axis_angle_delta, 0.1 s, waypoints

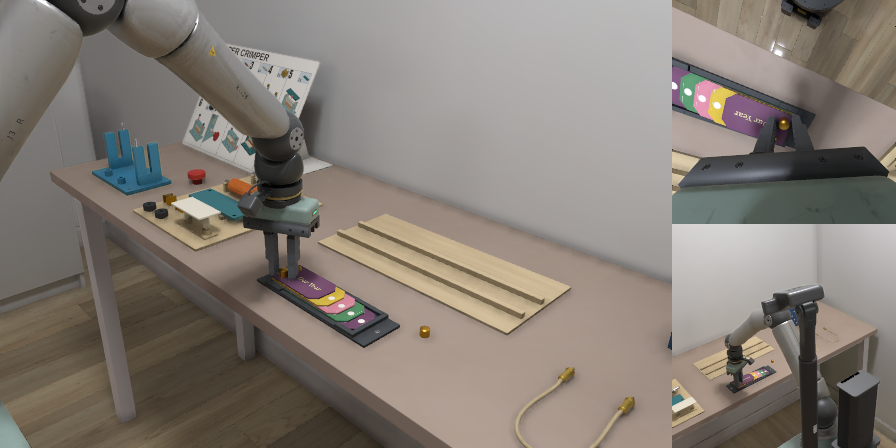R 569 43 837, 0 0 -100, -46 89 0, 23. Base. Camera 41 -652 1315, 62 67 -42, 73 -68 0

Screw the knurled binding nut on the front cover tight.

position: 0.0 -0.1 0.0; rotation: 0.00 0.00 1.00 16.6
base: 0.0 0.0 0.0
